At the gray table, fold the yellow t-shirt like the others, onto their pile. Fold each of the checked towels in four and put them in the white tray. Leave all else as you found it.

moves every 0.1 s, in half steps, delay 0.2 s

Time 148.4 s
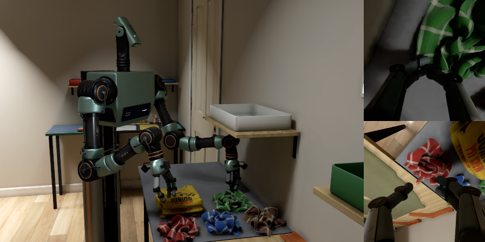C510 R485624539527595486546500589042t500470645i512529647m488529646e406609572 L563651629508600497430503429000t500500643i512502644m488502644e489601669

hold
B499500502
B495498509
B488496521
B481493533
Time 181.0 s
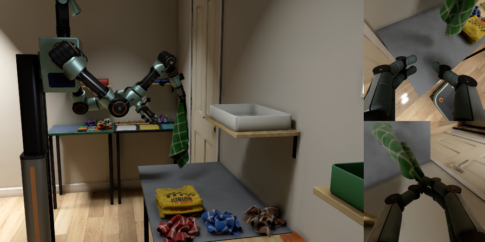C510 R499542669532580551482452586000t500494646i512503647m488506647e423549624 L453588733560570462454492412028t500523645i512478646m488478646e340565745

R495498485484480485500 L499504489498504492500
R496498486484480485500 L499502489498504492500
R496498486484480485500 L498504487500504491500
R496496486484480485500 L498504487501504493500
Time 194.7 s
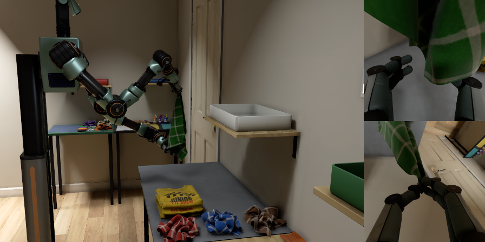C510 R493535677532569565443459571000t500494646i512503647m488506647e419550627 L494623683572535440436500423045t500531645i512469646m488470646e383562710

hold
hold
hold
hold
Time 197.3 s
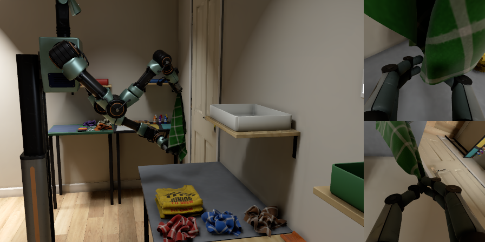C510 R493535677532569565443459571000t500494646i512503647m488506647e419550627 L494623683572535440436500423011t500516645i512491647m488487646e383562710

Lt500495500i500505500m500504500
Lt500495500i500505500m500504500
Lt500495500i500504500m500504500
Lt500495500m500505500
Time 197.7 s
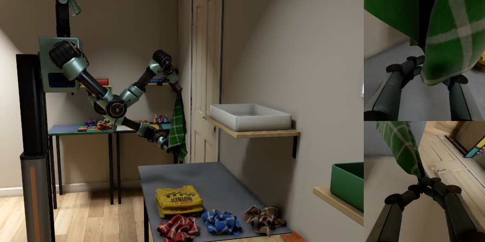C510 R493535677532569565443459571000t500494646i512503647m488506647e419550627 L494623683572535440436500423000t500510645i512496647m488491646e383562710

Lt500494499m500505500
Lt500493499m500505500
Lt500496498i500505498m500501499
Lt500486493i500513494m500509495
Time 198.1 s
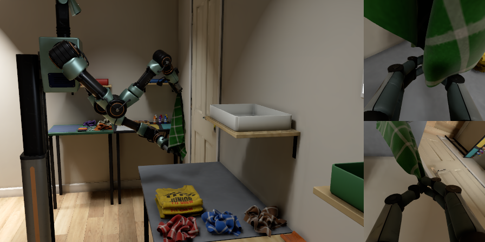C510 R493535677532569565443459571000t500494646i512503647m488506647e419550627 L494623683572535440436500423000t500508647i512496648m488495647e383562710

Lt500477487i500520489m500516491
Lt500473483i500524486m500520489
Lt500474484i500524487m500519490
hold
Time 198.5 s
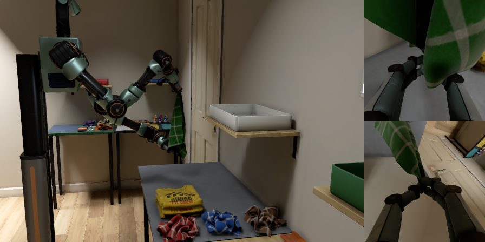C510 R493535677532569565443459571000t500494646i512503647m488506647e419550627 L494623683572535440436500423000t500505646i512496648m488497646e383562710

hold
Lm500517491
hold
hold
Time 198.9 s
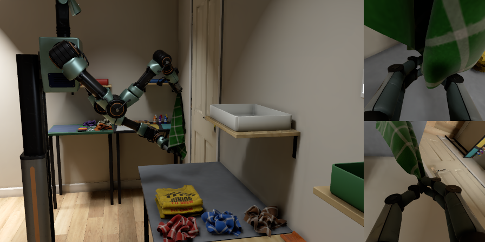C510 R493535677532569565443459571000t500494646i512503647m488506647e419550627 L494623683572535440436500423000t500505645i512496648m488498645e383562710

hold
hold
hold
hold
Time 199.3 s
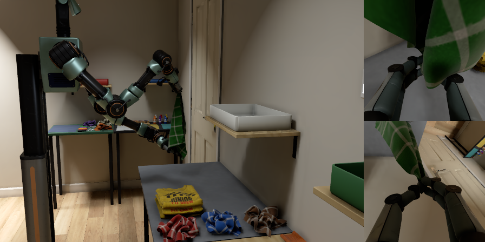C510 R493535677532569565443459571000t500494646i512503647m488506647e419550627 L494623683572535440436500423000t500505645i512496648m488498645e383562710

hold
hold
hold
hold
hold
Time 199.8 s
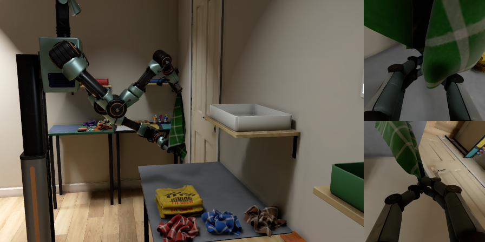C510 R493535677532569565443459571000t500494646i512503647m488506647e419550627 L494623683572535440436500423000t500505645i512496648m488498645e383562710

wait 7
R492498488498502501500 L485486516512502501500
R490498478 L474476534521502503500
R488498470496504500500 L467470547526502503500
R487500468496504500500 L468468544526502503500
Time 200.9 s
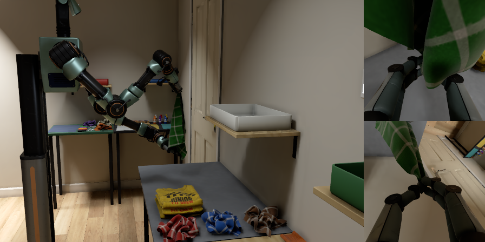C510 R493535676532569565443459571000t500494646i512503647m488506647e419550627 L493622684571536440435502424000t500505645i512496648m488498645e382563709

R489502468496502500500 L470468543526502503500
R493504466495502503500 L469466548526502503500
R494508463495502503500 L469464550527502505500
R493510461496502500500 L468460553527502505500
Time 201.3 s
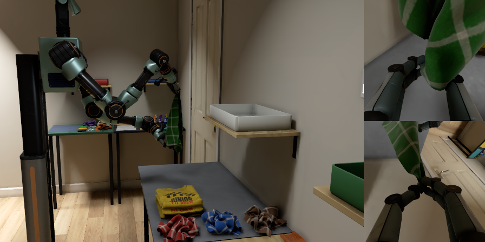C510 R491535670533571562445461574000t500494646i512503647m488506647e419552624 L487616694569549447434514426000t500505645i512496648m488498645e370568709

R493516461496502500500 L467456551526504503500
R493518461496504500500 L467452551526504503500
R492522464496504502500 L468450549526502503500
R492526464495502503500 L469446548526502503500
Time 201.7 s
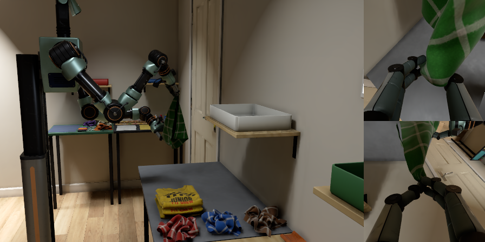C510 R490538662534573559446464576000t500494646i512503647m488506647e419555617 L480609705567560457432526431000t500504645i512496648m488498645e364570711

R491530467494502501500 L470442543527502505500
R492534469496502500500 L470438543527502505500
R490536474496502502500 L471436541526502503500
R489534477496502502500 L471438536526504503500
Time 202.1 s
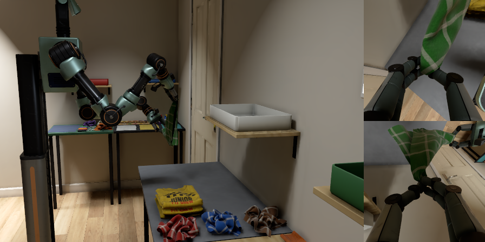C510 R489544655534576555448466578000t500494646i512503647m488506647e417558610 L474598716565569468430537439000t500504645i512496648m488498645e360570715

R487536482496504500500 L472434533527504505500
R487536486496504500500 L473434528527502505500
R486534489494502501500 L474438524527502505500
R485534492494502501500 L475440521527502505500
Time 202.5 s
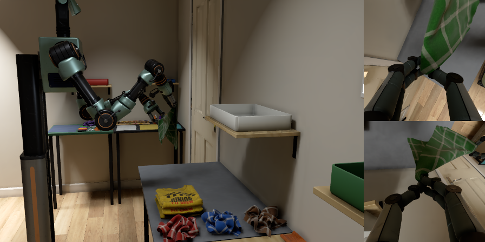C510 R487552650535577553450468580000t500494646i512503647m488506647e412562604 L468585724562576480428546448000t500504645i512496648m488498645e360570718

R484530494496502502500 L477444517524502504500
R483528497496504502500 L476444516526502503500
R482526500496504500500 L477446513527502505500
R483522501496502500500 L478450510524502504500
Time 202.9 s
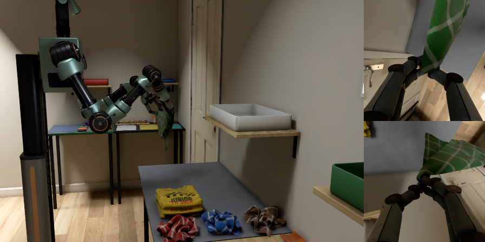C510 R484559648535580549452470582000t500494646i512503647m488506647e406565604 L463573729560580494426552458000t500504645i512496648m488498645e364569716

R489514501 L486468507517502503500
R496504500498500501500
hold
hold
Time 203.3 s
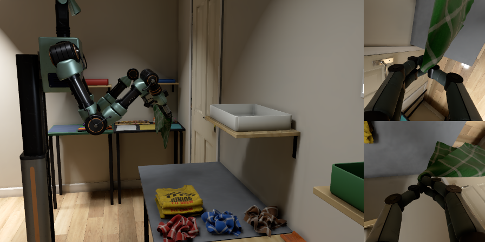C510 R482564648535581547453472584000t500494646i512503647m488506647e401567607 L459564732558581506424557468000t500504645i512496648m488498645e368568710

R497498499
hold
hold
hold
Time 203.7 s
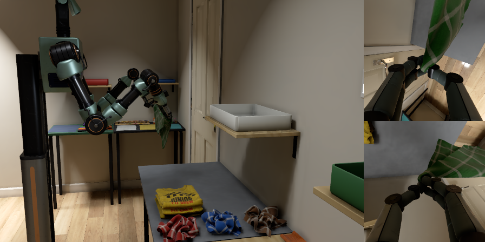C510 R482564649535581546453472584000t500494646i512503647m488506647e401567607 L460564732558581507424556469000t500504645i512496648m488498645e369568710

hold
hold
hold
hold
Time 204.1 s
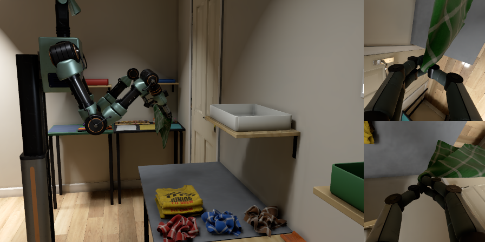C510 R482564648535581546453472584000t500494646i512503647m488506647e401567607 L459564732558581507424557469000t500504645i512496648m488498645e369568710

hold
L497496499
hold
hold
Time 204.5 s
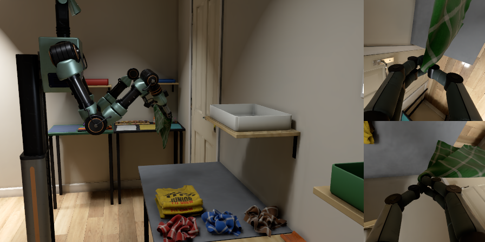C510 R482564648535581546453472584000t500494646i512503647m488506647e401567607 L460564732558581507424556469000t500504645i512496648m488498645e369568710

hold
hold
hold
hold
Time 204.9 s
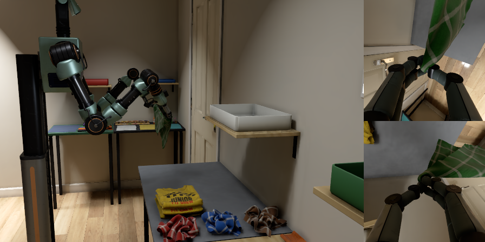C510 R482564648535581546453472584000t500494646i512503647m488506647e401567607 L460564732558581507424556469000t500504645i512496648m488498645e369568709

hold
hold
hold
R497500499 L497500499
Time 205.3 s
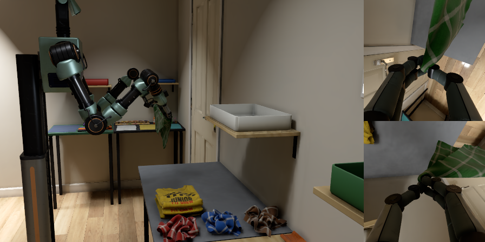C510 R482564648535581546453472584000t500494646i512503647m488506647e401567607 L460564732558581507424557469000t500504645i512496648m488498645e369568709

R497506499e500508500 L497508499e501508502
R497518499e500520500 L497520499e501520502
R497532499e500534500 L498532501e502534504
R497544499e497542499 L498544501e499542503
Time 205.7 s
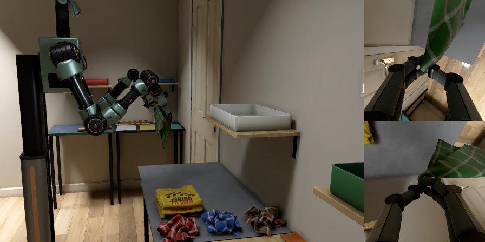C510 R482565648535581546453472584000t500494646i512503647m488506647e401567607 L459565732558581507424556469000t500504645i512496648m488498645e368569709

R497552499e495546498 L497552499e496546500
R497550499e497546499 L497550499e496546500
R497544499e500544500 L497542499e501544502
R497542499e503544501 L497542499e503544501
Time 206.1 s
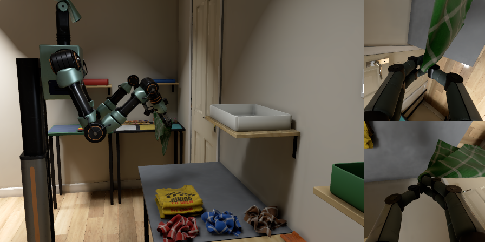C510 R482575648535581546453472584000t500494646i512503647m488506647e400575607 L460575732558582507424556468000t500504645i512496648m488498645e368577709

R500540500e503542501 L497540499e503542501
R500538500e503540501 L497540499e501542502
R497538499e502542499 L497540499e501542502
R497538499e502542499 L498538501e504542503
